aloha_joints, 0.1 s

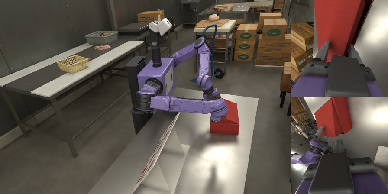R joints 154 65 20 100 1 -84 37, 467 -283 195, -3 71 -70, -15 -70 -70, 0. L joints 123 2 65 102 -66 -77 31, 462 -73 116, 43 1 -90, -90 -4 -43, 63. Torso joints 676. Base. Camera 494 -1271 883, -35 80 -49, 93 34 -12
[2.140, 0.032, 1.138, 1.773, -1.143, -1.346, 0.549, 0.67, 2.693, 1.143, 0.349, 1.752, 0.022, -1.474, 0.654, 0.00, 0.676, 0.000, 0.000, 0.000]

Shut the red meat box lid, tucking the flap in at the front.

[2.135, 0.033, 1.136, 1.773, -1.150, -1.341, 0.541, 0.66, 2.690, 1.141, 0.351, 1.749, 0.023, -1.475, 0.653, 0.00, 0.676, 0.000, 0.000, 0.000]
